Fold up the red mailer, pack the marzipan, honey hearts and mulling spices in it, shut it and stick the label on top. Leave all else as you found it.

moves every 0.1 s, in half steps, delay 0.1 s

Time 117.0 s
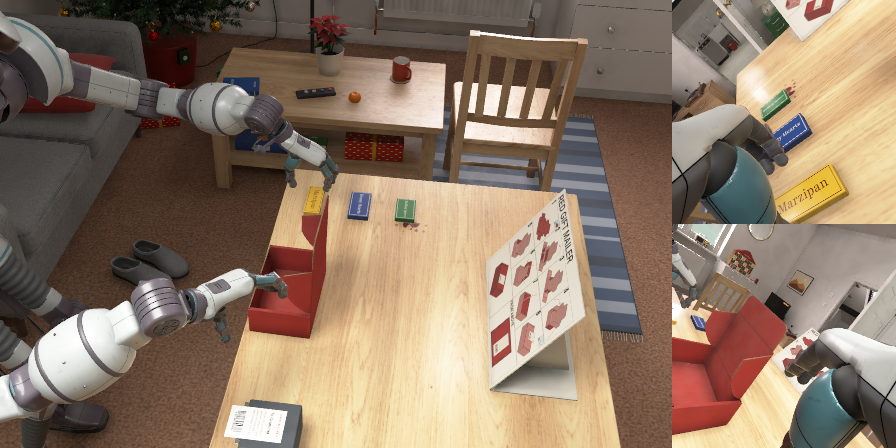C540 R463792521534591525572458555119t521486652i530628654m506630654e329803464 L490828679504599514400502509073t521489653i530396655m506396655e369798738

L500500497
hold
hold
L503500497
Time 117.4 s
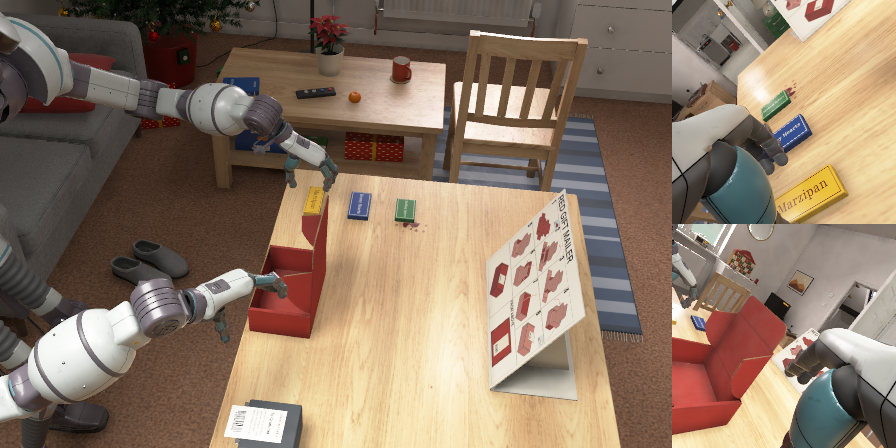C540 R463792521534591526572458555119t521486652i530628654m506630654e329803464 L490828679504599514400503509072t521489653i530396654m506396655e369799738

hold
hold
L500502500
hold
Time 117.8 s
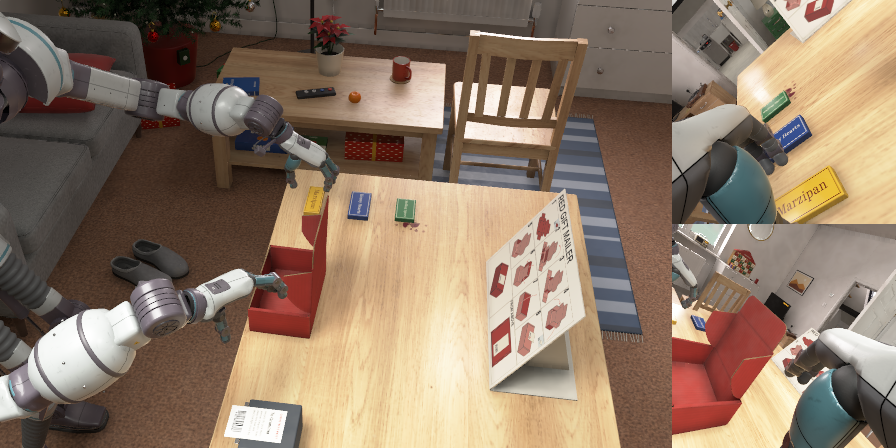C540 R463792521534591526572457555119t521486652i530628654m506630654e329803464 L490828678504599514400503509072t521489653i530396654m506396655e369799738

hold
L511532500500504500500
L521564501500508500500
L518574501
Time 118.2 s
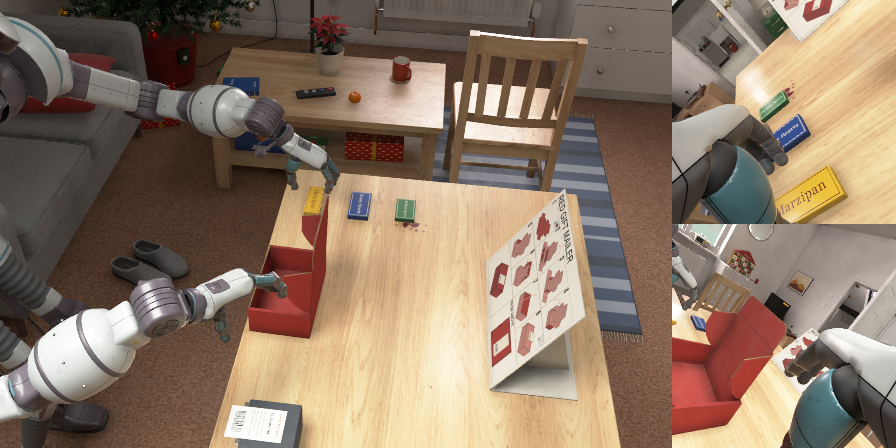C540 R462792521534590526572457555119t521486652i530628654m506630654e329803464 L492832678504599514401503511072t521489653i530396654m506396655e369799737

L510554501
L501536499
L499526499
L500514500
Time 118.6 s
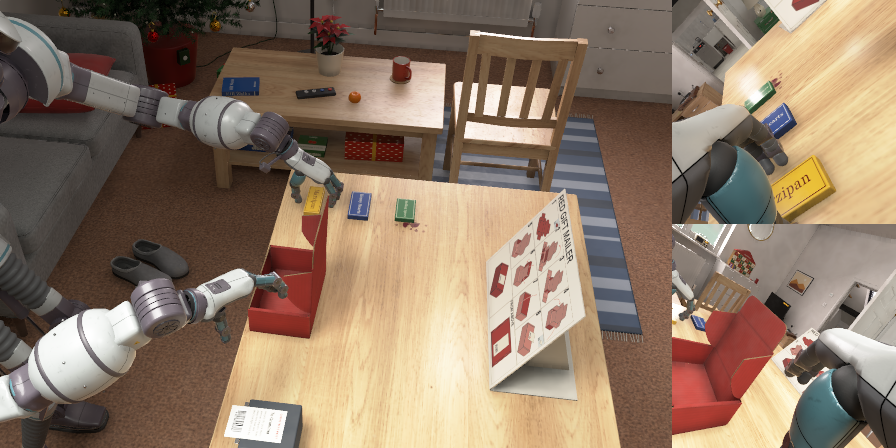C540 R463792521534591526572458555119t521486652i530628654m506630654e329803464 L494842678504599514401503513073t521489653i530396654m506396655e368803735

hold
hold
hold
Lt502500500
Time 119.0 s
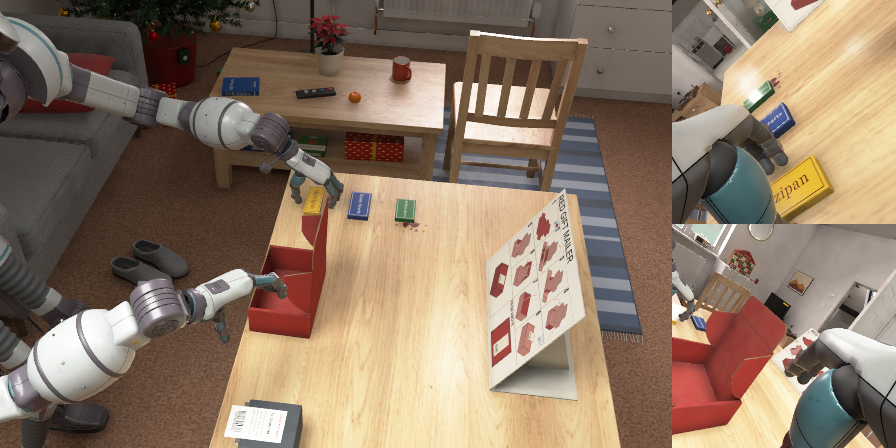C540 R462792521534590526572457555119t521486652i530628654m506630654e329803464 L494842678504599514401502513073t520489653i530396654m506396655e368803734

L499508501t501496500i500504500m500504500
L499504501t501495500i500505500m500505500e495496509
L500502503i500505500m500505500
L501502501500500497500t501495500i500505500m500505500
Lt501495500i500505500m500505500
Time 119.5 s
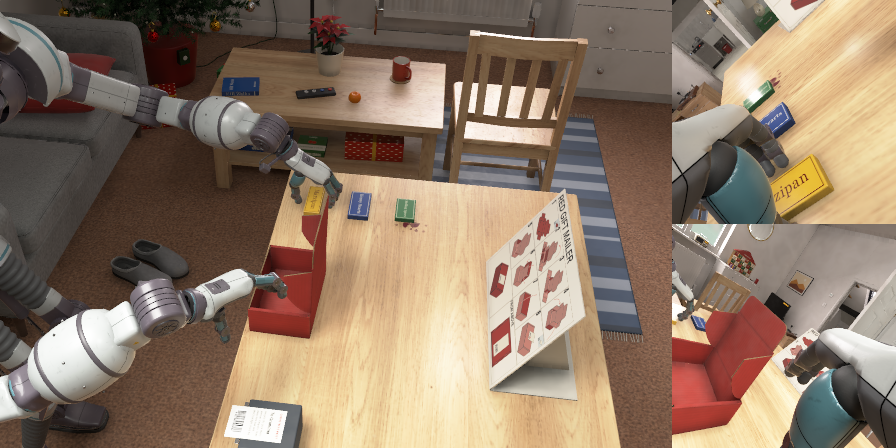C540 R462792521534591526572457555119t521486652i530628654m506630654e329803464 L493842678504599514401502513067t521487653i530400654m506400655e368802735

Lt501495500i500505500m500505500
Lt501495500i500505500m500505500
Lt501495500i500505500m500505500
Lt501495500i500505500m500505500
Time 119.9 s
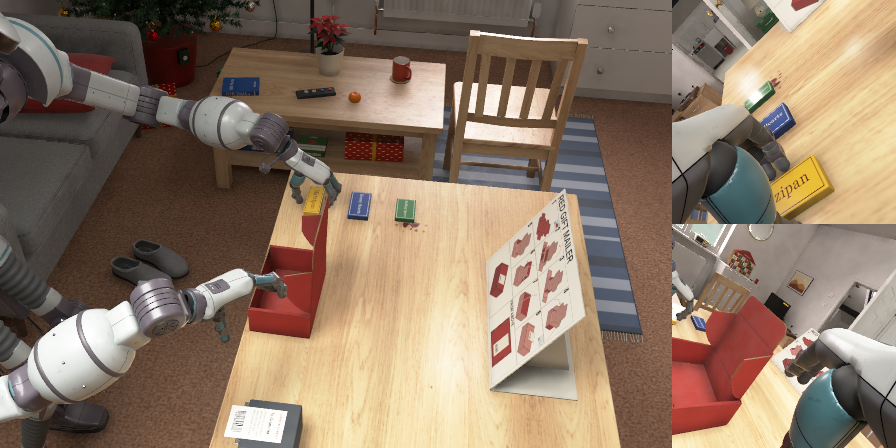C540 R462792521534590526572457555119t521486652i530628654m506630654e329803464 L493842678504599514401503513059t521485653i530405654m506406655e368802735

Lt501495500i500504500m500505500
Lt501494500i500504500m500505500
Li500504500m500505500
Lt500494500i500504500m500506500
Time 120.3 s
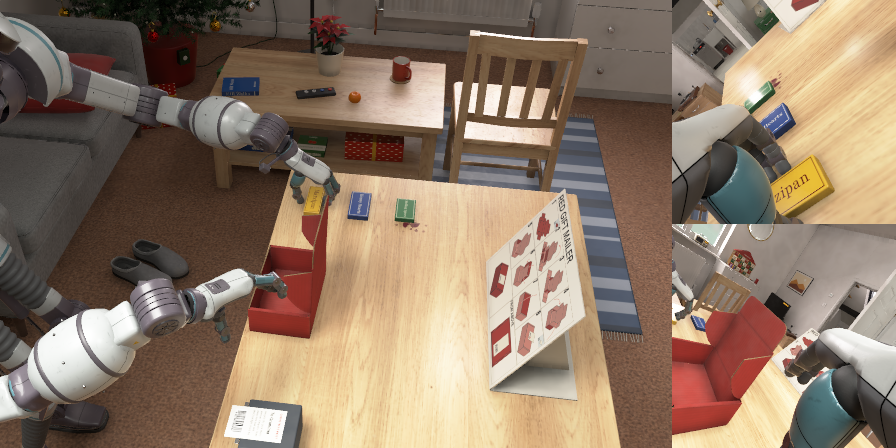C540 R462792521534590526572457555119t521486652i530628654m506630654e329803464 L493842678505599514401503513050t521482653i530411654m506412655e368802735

Lt500494500i500504500m500506499
Lt501494500i500504500m500506499
Lt501499500i500504500m500500499
Li500504500
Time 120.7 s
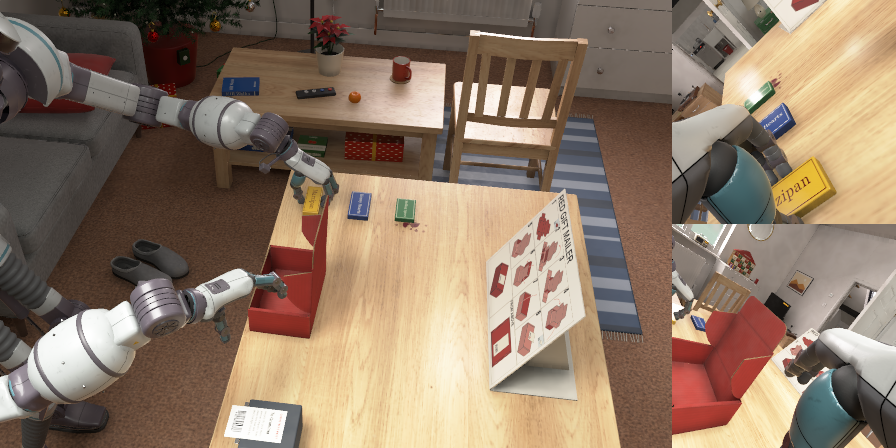C540 R462792521534590526572457555119t521486652i530628654m506630654e329803464 L493842678505599514401503513043t521480653i529416654m506417655e368802735

Lt501496500i501500500m500501500
Lt501492500i500501500m500503500
Lt501488499i500503499m500504499
Lt501487499i500505499m500504499
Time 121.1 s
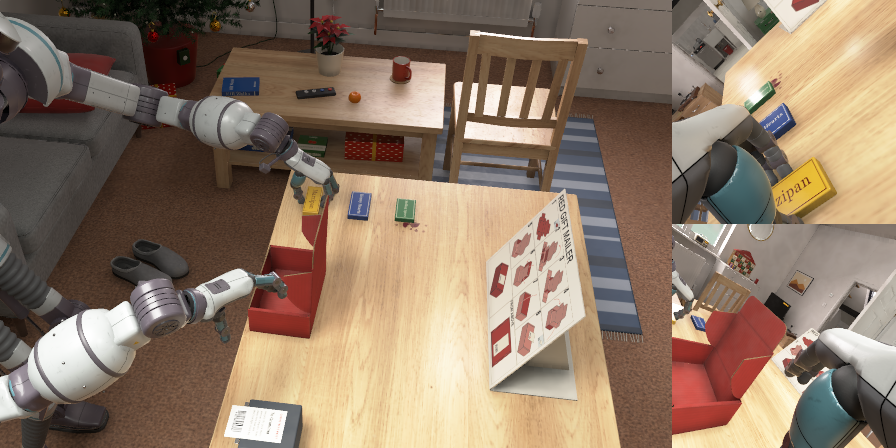C540 R462792521534591526572457555119t521486652i530628654m506630654e329803464 L494842678505599514401503513043t521480653i530417655m506417655e368802735

Li500506498
Lt501487498i500507498m500505498
hold
Li500506499m500505499
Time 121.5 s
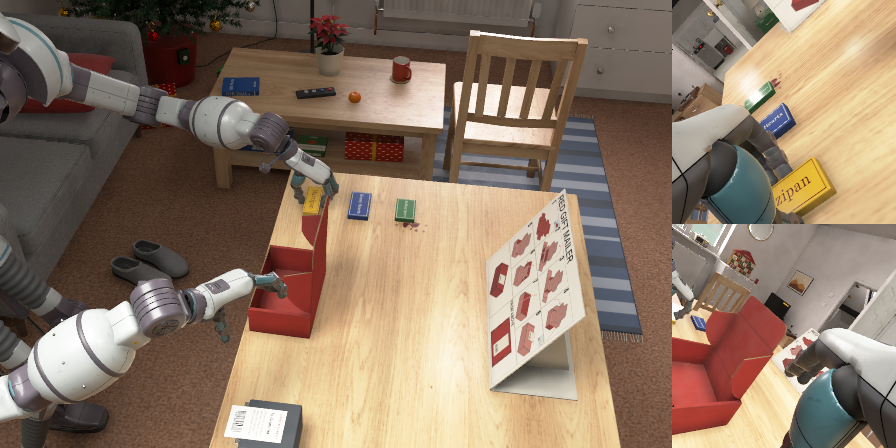C540 R462792521534590526572457555119t521486652i530628654m506630654e329803464 L493842678505599514401503513040t521478654i530418654m506418655e368802735

L498480496500502500500
L495438487500504500500
L485412469500514497500
L470424447500528500500
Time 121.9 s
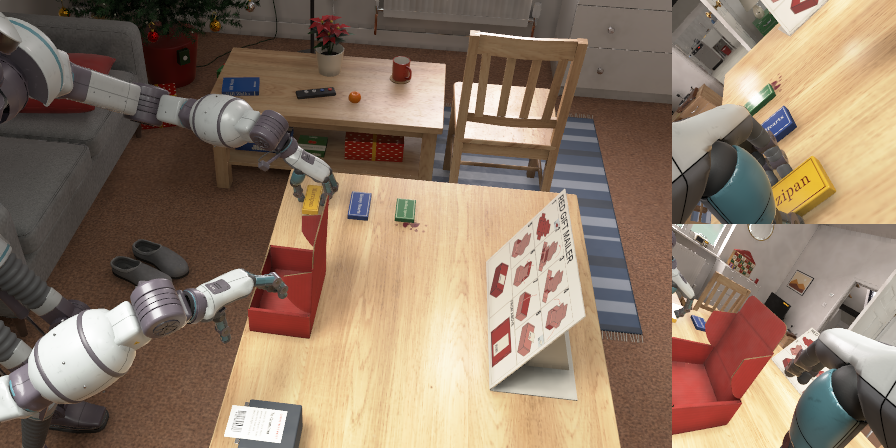C540 R463793521534591526572458555119t521486652i530628654m506630654e329803464 L493838677504599514401502514040t521478653i530417655m506418655e369801736

L458452434501538501500
L456466429500540503500
L456474429500540503500
L456476429500542503500
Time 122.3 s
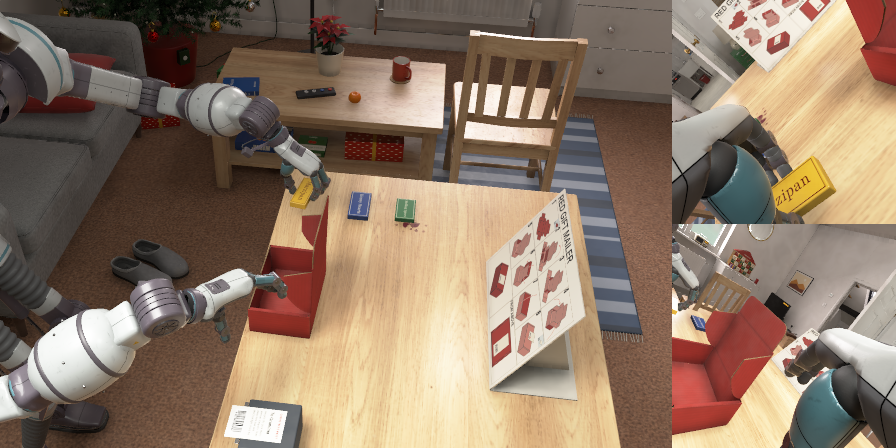C540 R462792521534591526572457555119t521486652i530628654m506630654e329803464 L486826665508599513407503536040t521478653i530417655m506418655e371797738

L455474431500542503500
L455472431500542503500
L455474428500542503500
L455476428500542503500
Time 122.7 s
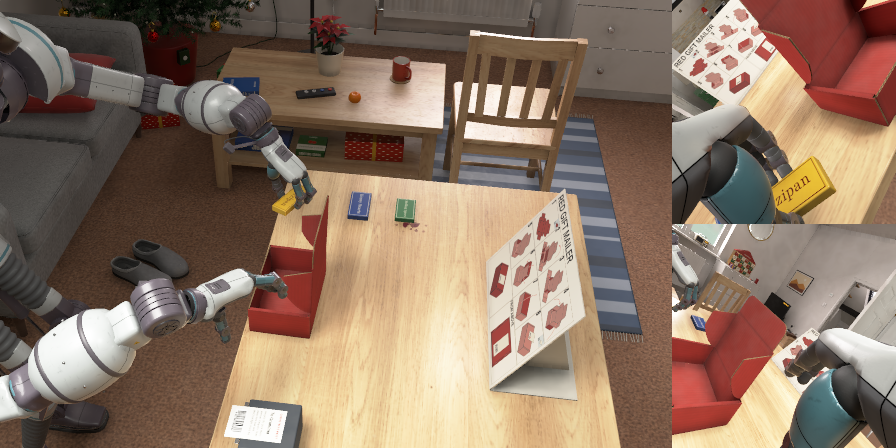C540 R463792521534591526572458555119t521486652i530628654m506630654e329803464 L478820651510599512420501560040t521478653i530417655m506418655e373795738

L459478427499542504500
L465484423499542504500
L471492416499542501500
L477500413499542501500
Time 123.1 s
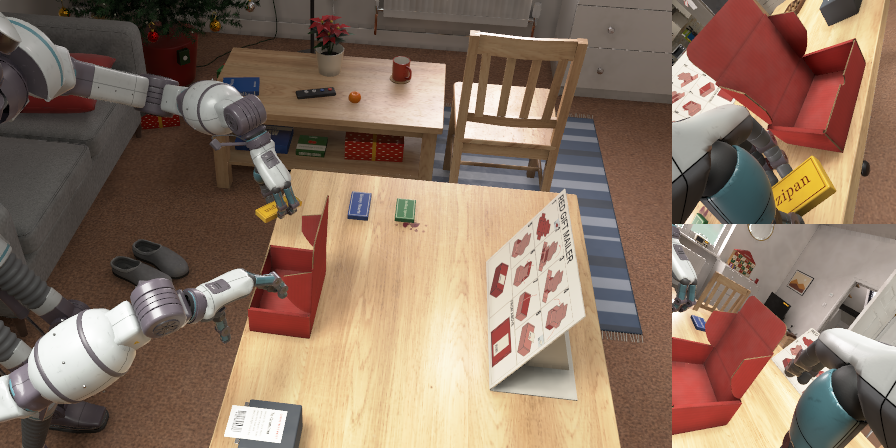C540 R463792521534591525572458555119t521486652i530628654m506630654e329803464 L470816637512599509441500581040t521478653i530417655m506418655e378794735

L480502410499542501500t500488499m500506498
L481504412499542501500
L482502410500542500500
L483504413500542500500
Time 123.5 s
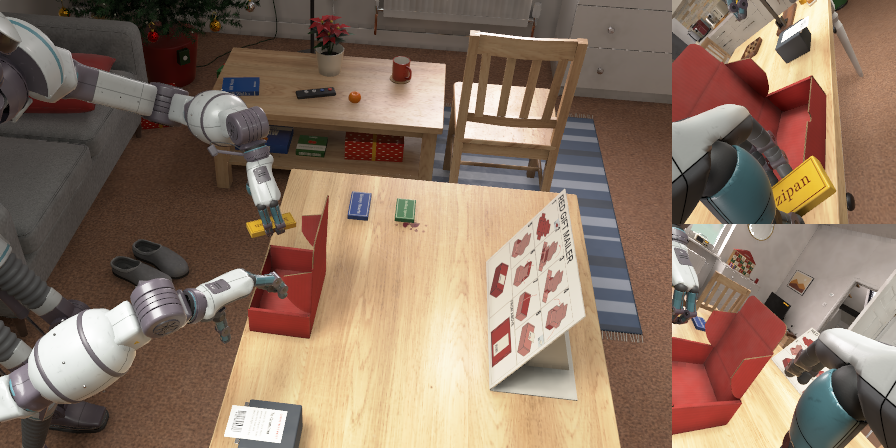C540 R463792521534591525572458555119t521486652i530628654m506630654e329803464 L465817619514599505467499594040t521478654i530417655m505418655e386797726

R500500500500498500500 L489504408499542501500
L502506407499540501500
L522506400499538501500
L542508399497536500500
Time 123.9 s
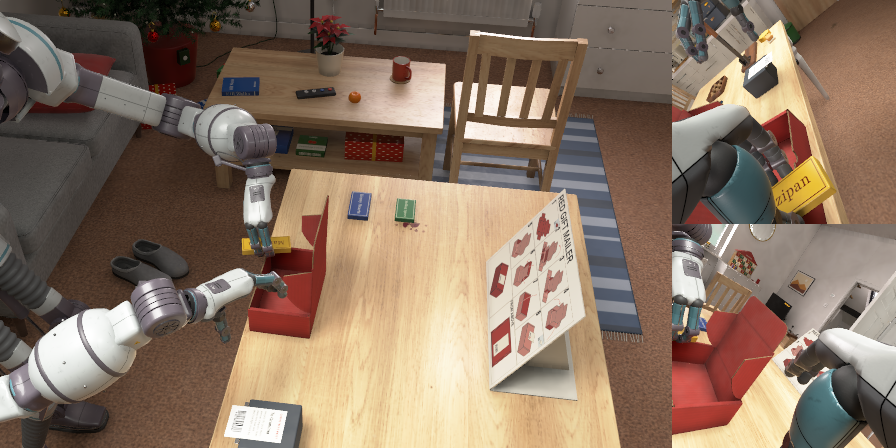C540 R463792521534591526572458556119t521486652i530628654m506630654e330803464 L464818600514599501495499600040t521478654i530417655m505418655e396798712

L560520409496528499500
L571538429494516500500
L559568454494508500500
L536592479
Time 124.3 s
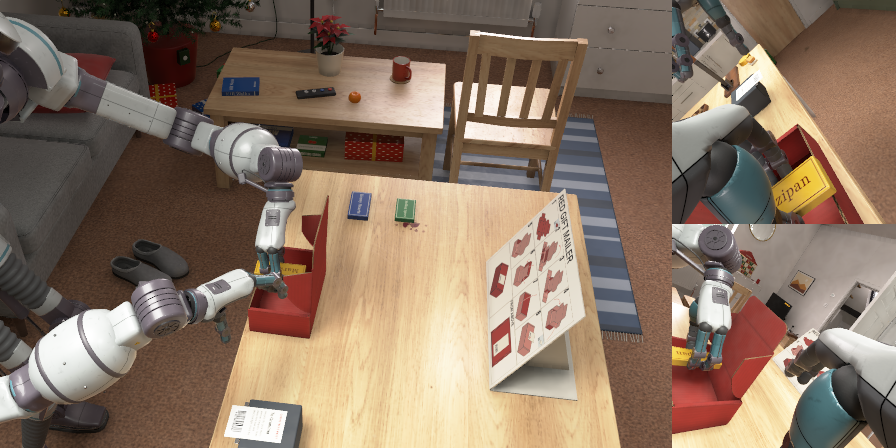C540 R463793521534591526572458556119t521486652i530628654m506630654e330803464 L474822582513599497515501599040t521478654i530417655m505418655e406798692

L515594495
L513564501
L514534499
L511524500
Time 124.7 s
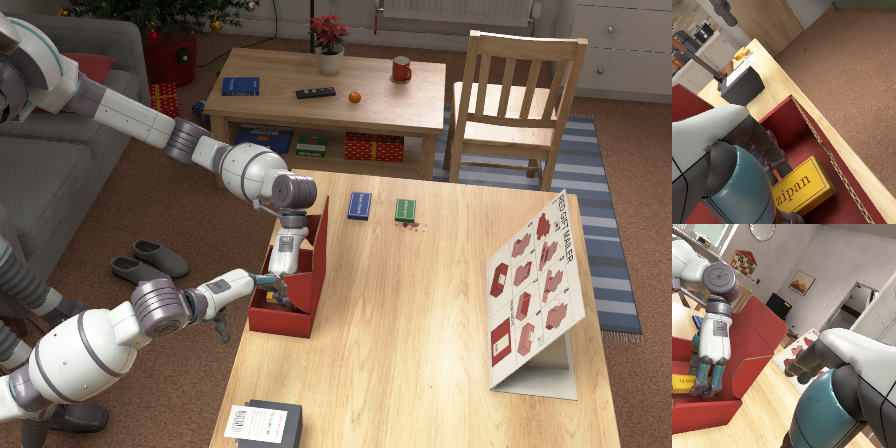C540 R463792521534591526572458556119t521486652i530628654m506630654e330803464 L480838579513599495517503599040t521478654i530417655m505418655e405802687

L507522501
hold
L501506501
R500500500
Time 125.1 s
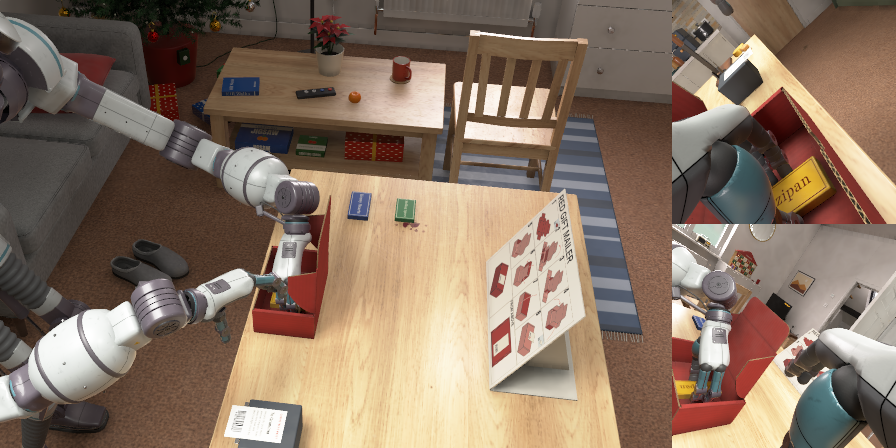C540 R462792521534591526572458556119t521486652i530628654m506630654e330803464 L482841579514599495516503599040t521478654i530417655m505418655e405803685

hold
L500500500500500500500
hold
hold
hold
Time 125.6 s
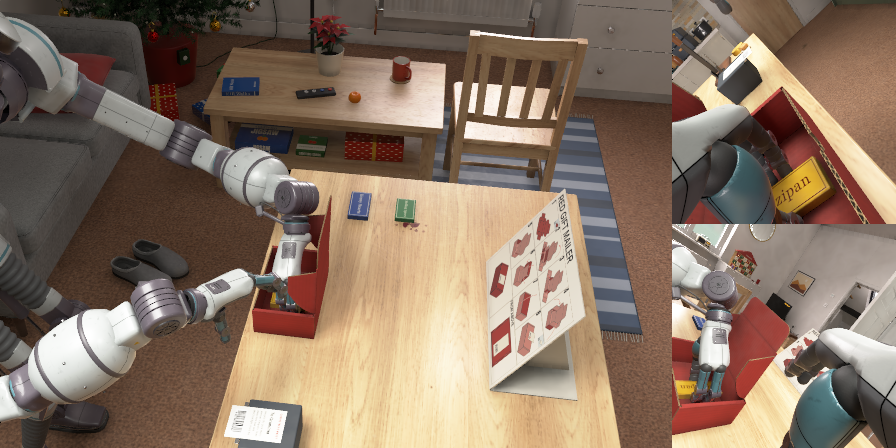C540 R463792521534591526572458556119t521486652i530628654m506630654e330803464 L482841579514599496516502599040t521478654i530418655m505418655e405803685

Lt500490499i499505499
Lt500496499i500502499m500502499
Lt500501500i501500500m500499500
Li501499500
Li500499500m500499500
Lt500501500i500499500m500499500
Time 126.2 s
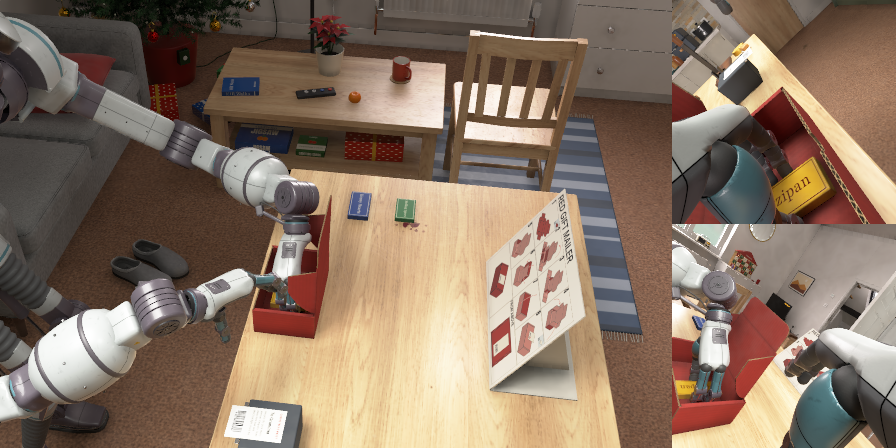C540 R463792521534591526572458556119t521486652i530628654m506630654e330803464 L482841579514599495516502599043t521480654i530417655m505417655e405803685

Lt500502500i500497500m500498500
Lt500505500i500493500m500493500
Lt501508500i500488500m500487500
Lt501508499i499487500m500486499
Lt501508500i500487500m500487500
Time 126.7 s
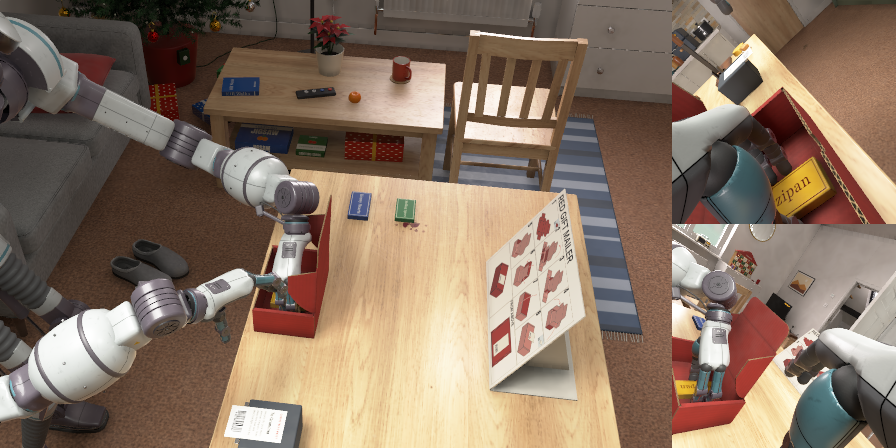C540 R463792521534591526572458556119t521486652i530628654m506630654e330803464 L482841579514599495516502599055t521484654i530409655m505409655e405803685

Lt500508500i500489500m500489500
Lt500509500i500489500m500489500
Lt500505500
Lt500502500
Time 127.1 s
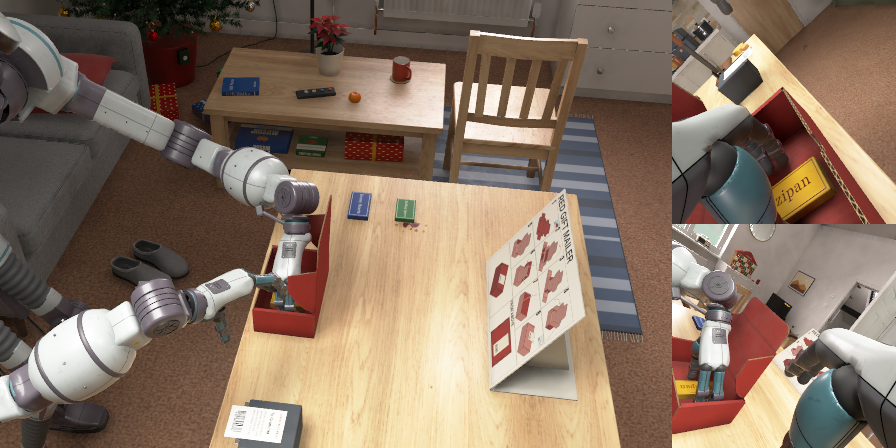C540 R463792521534591526572458556119t521486652i530628654m506630654e330803464 L482841579514599495516503599080t521494654i530394655m505394655e405803685

Lt500499500
Lt500498500
L500492500t500498500
L500482500499500501500
L499448501
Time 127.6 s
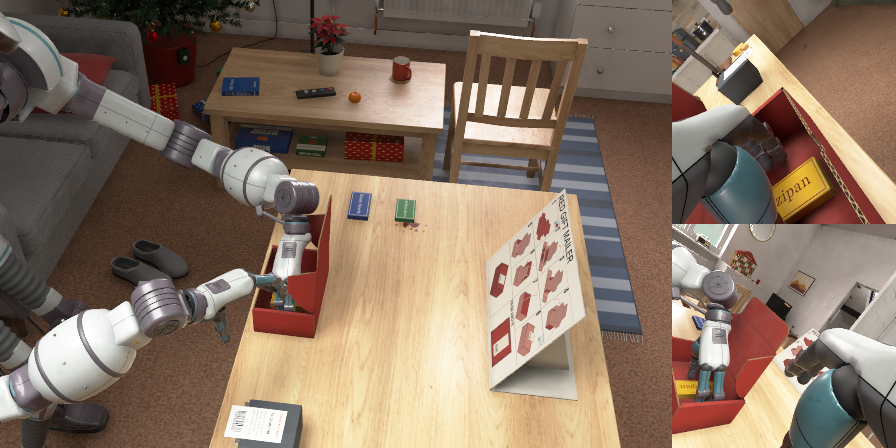C540 R463792521534591526572458556119t521486652i530628654m506630654e330803464 L482841579514599495516503599085t521495653i530390655m505390655e405803685

L492412503
L474398514503498500500
L449412529506494500500
L436442555506486500500
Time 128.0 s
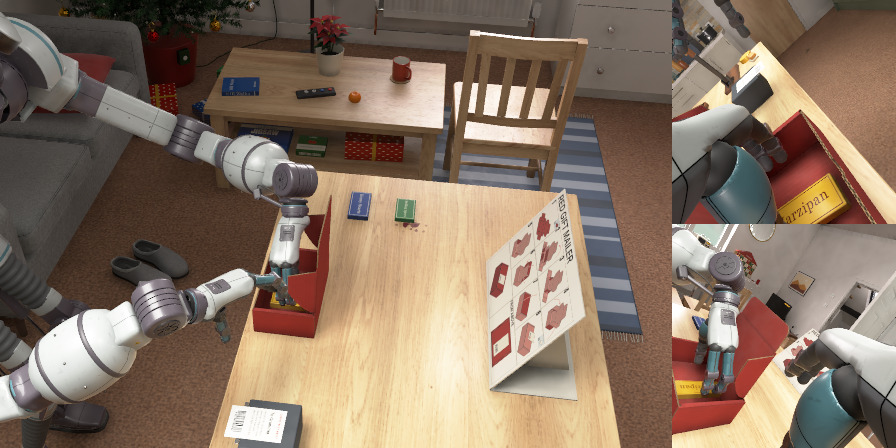C540 R463792521534591526572458556119t521486652i530628654m506630654e330803464 L480826580514599495516503599085t521495653i530390655m505390655e407799688

L435466579504476501500
L446486597501468501500
L461492601501462501500
L482496598501460501500
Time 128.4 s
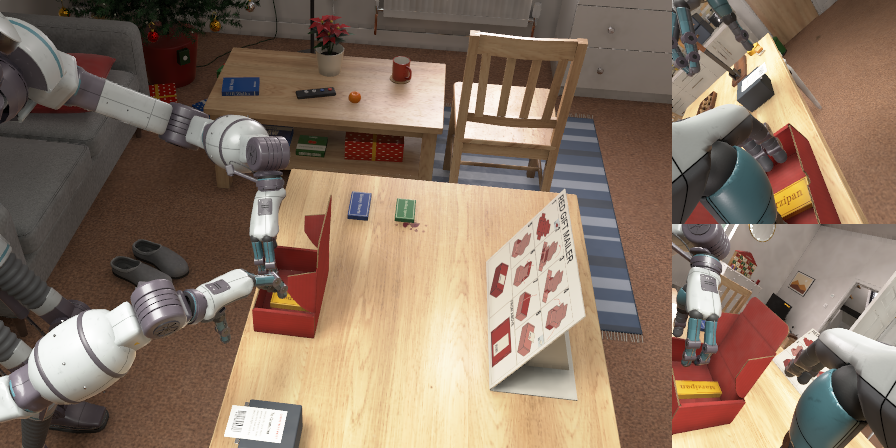C540 R462792521534591526571457556119t521486652i530628654m506630654e330803464 L467818594515599500501500600085t521495653i530390655m505390655e400799705

L501498593501458501500
L513498589500460500500
L517496587500460500500
L518496590500460500500
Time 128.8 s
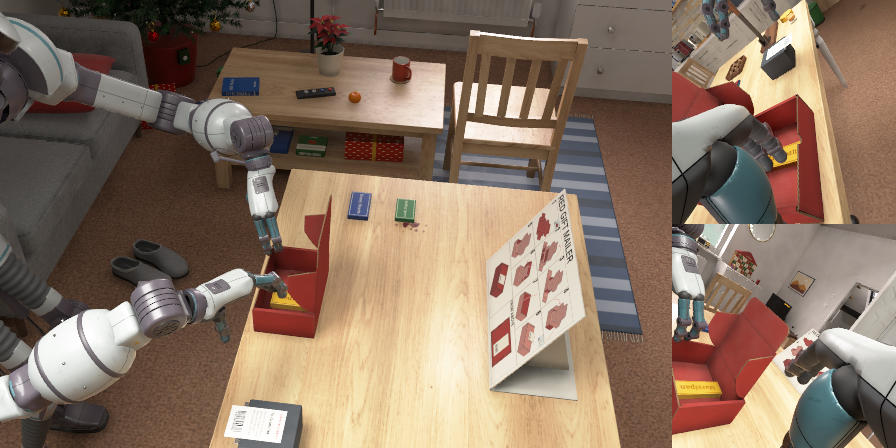C540 R462792521534591526571457556119t521486652i530628654m506630654e330803464 L466817613514599504473500596085t521495653i530390655m505390655e389798721

L518496590501460501500
L526498587501460501500
L536498582500458500500
L555502573500458500500
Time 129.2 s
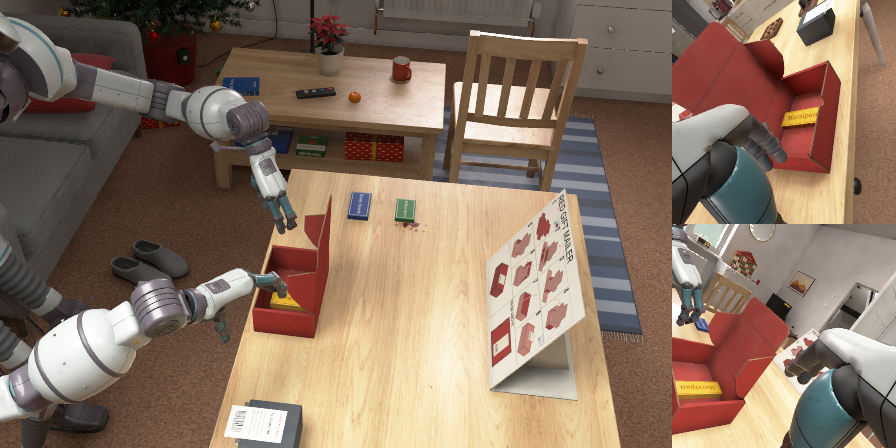C540 R462792521534591526571457556119t521486652i530628654m506630654e330803464 L470816631512599508447500585085t521495653i530390655m505390655e381796731

L575504567501460499500
L590508559500460497500
L593508556500460497500
L594508554500460497500
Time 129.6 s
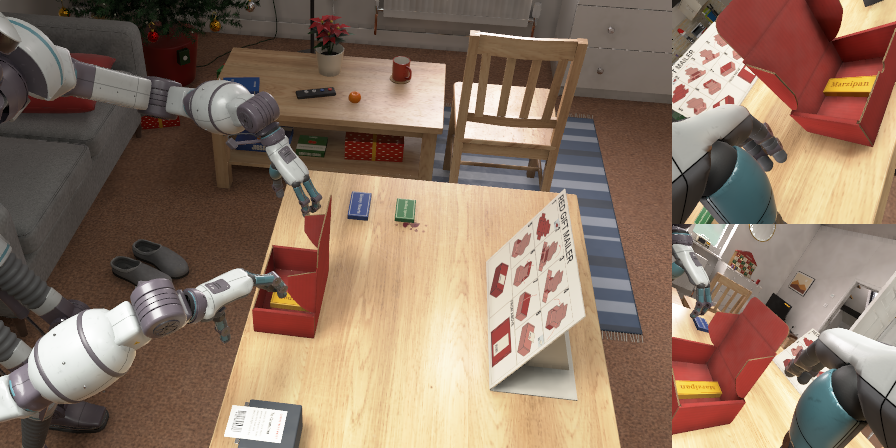C540 R462792521534591526572458556119t521486652i530628654m506630654e330803464 L483817645509599510425500566085t521495653i530390655m505390655e380795733

L594506557501460496500
L596506556501460496500
L594506557501458496500
L596508556500458497500
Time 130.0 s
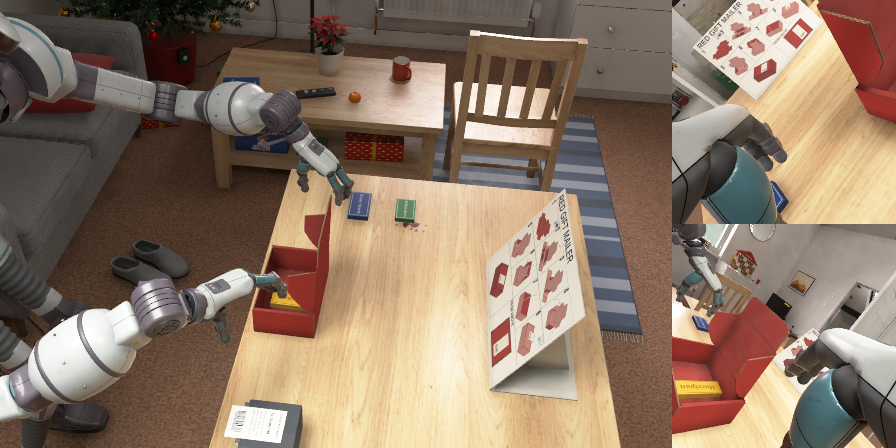C540 R462792521534591526572458556119t521486652i530628654m506630654e330803464 L501818657507599512410502543085t521495653i530390655m505390655e386795727

L593514559503460497500
L579536559503470497500
L556560560503480497500e507504487
L530556544500490497500e496506499
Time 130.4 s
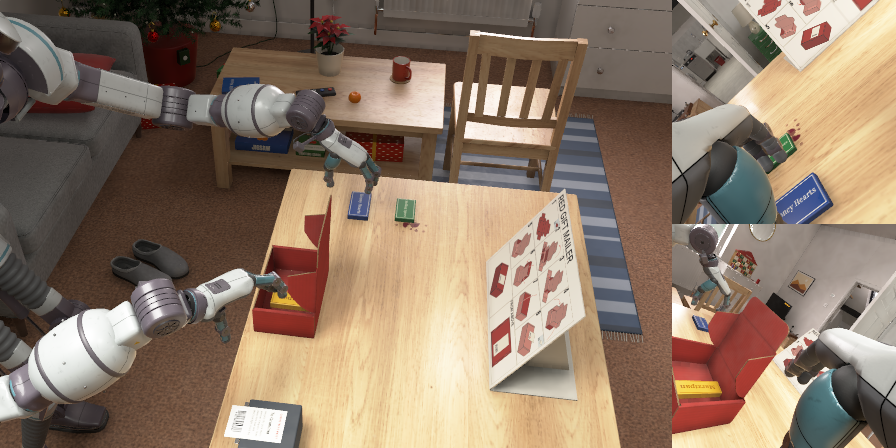C540 R463792521534591526572458556119t521486652i530628654m506630654e330803464 L519821669504599513402502518085t521495653i530390655m505390655e393795720

hold
hold
L500498497501500499500
hold
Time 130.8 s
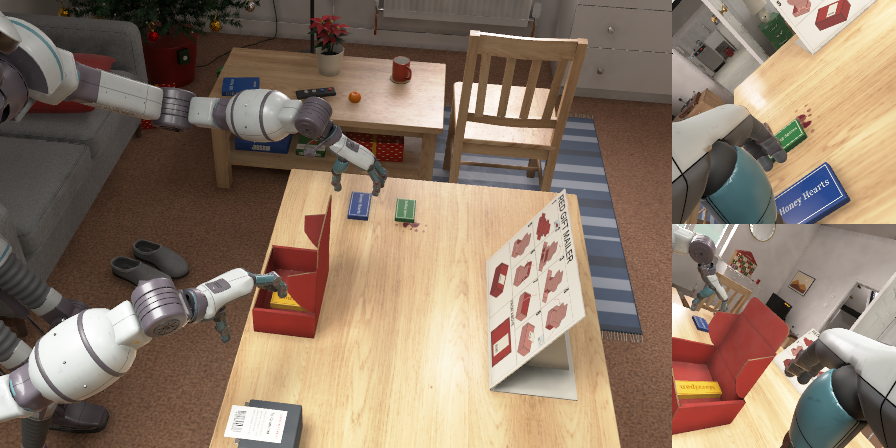C540 R463792522534591526572458556119t521486652i530628654m506630654e330803464 L523828675505599513401503513085t521495653i530390655m505390655e392796719

L506514500
L514544499500502500500
L520568499500504500500
L514566499
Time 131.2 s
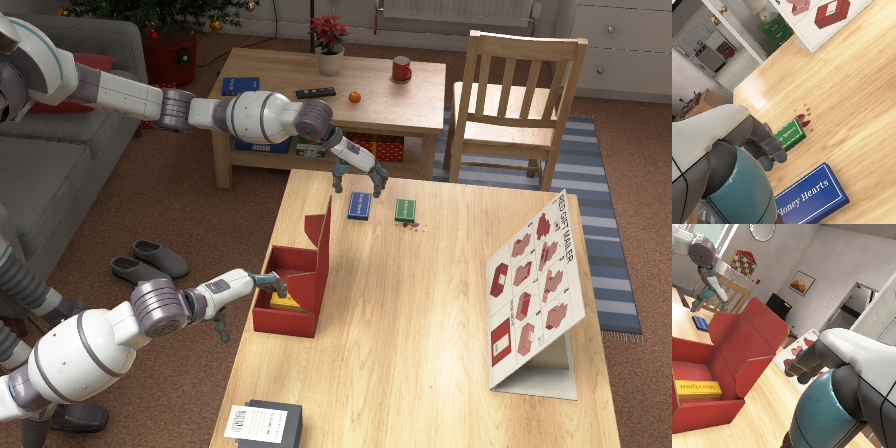C540 R462792521534591526572458556119t521486652i530628654m506630654e330803464 L524831675505599513401503513085t521495653i530390655m505390655e392797718

L507548498
L500534500
L499522501
L499512501
